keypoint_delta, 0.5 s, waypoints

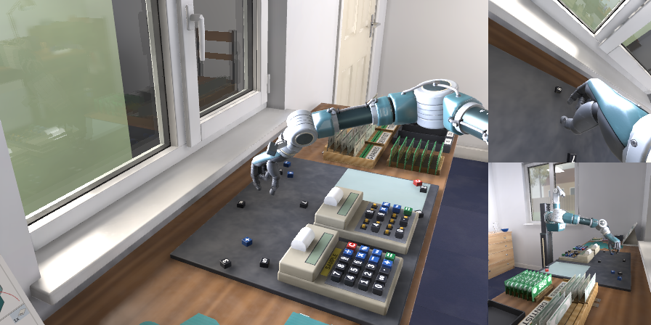R 53 577 1085, 2 100 -1, -77 2 64, 17, tips 15 25 124, 15 70 125, 6 43 74, -10 40 66, -21 39 59. Base. Camera 1413, -1 42 91, 100 1 0

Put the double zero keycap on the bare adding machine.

R431537524507500510486499490t500500500i500500500m500500500r500500500l500500499 B500500500
